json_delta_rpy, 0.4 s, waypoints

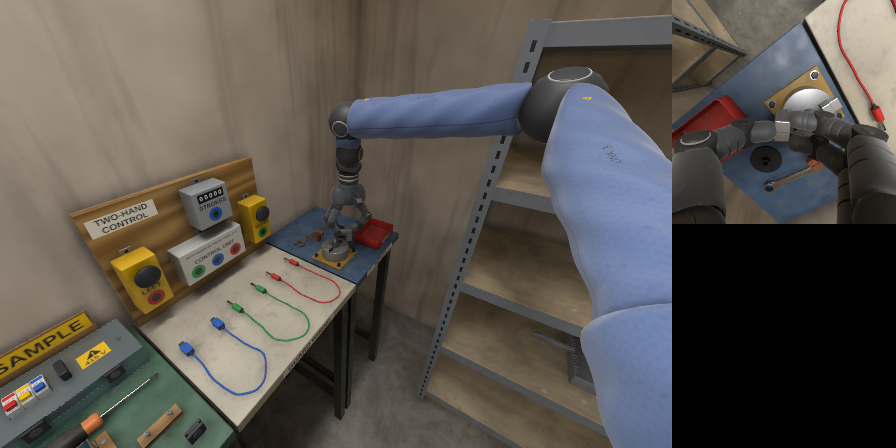R 852 -234 98, 0 0 -100, -8 100 0, 11, tips 0 -19 158, 15 14 160, -15 14 159. Base. Head -13 31. Camera 145 -27 582, 83 -20 -53, -23 -97 0

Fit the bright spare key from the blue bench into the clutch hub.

{"arm": {"position": {"x": 34.9, "y": -1.2, "z": -4.0}, "rotation": {"roll": -0.2, "pitch": -0.2, "yaw": -41.8}, "grip": 0.00, "thumb": {"thumb_x": 0.0, "thumb_y": 17.1, "thumb_z": -10.5}, "index": {"index_x": 0.0, "index_y": -15.7, "index_z": -8.3}, "middle": {"middle_x": 0.0, "middle_y": -15.6, "middle_z": -8.3}}, "head": {"pan": 0.1, "tilt": -0.1}}
